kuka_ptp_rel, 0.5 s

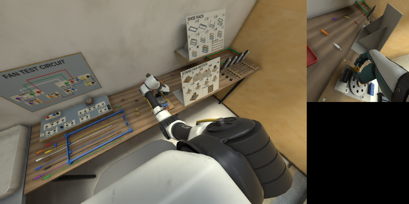R joints 25 4 68 -33 -93 88, 490 -367 892, -1 1 -100, -3 -100 -1, 19, tips 15 30 124, 24 64 125, 6 64 124, -10 41 58, -22 41 52. Torso joints 459. Base. Head -29 55. Camera 55 -37 1553, 50 -28 -82, -49 -87 0

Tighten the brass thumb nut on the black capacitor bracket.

PTP_REL {A1 -14.28, A2 12.38, A3 21.29, A4 34.15, A5 22.22, A6 -56.92}
GRIP(22.4)
SET_thumb({thumb_x 0.1, thumb_y -2.0, thumb_z 1.0})
SET_index({index_x 0.0, index_y 0.9, index_z 0.0})
SET_middle({middle_x 0.0, middle_y 1.1, middle_z 1.0})
SET_ring({ring_x 0.0, ring_y -0.1, ring_z 1.9})
SET_little({little_x 0.9, little_y -2.0, little_z 3.1})
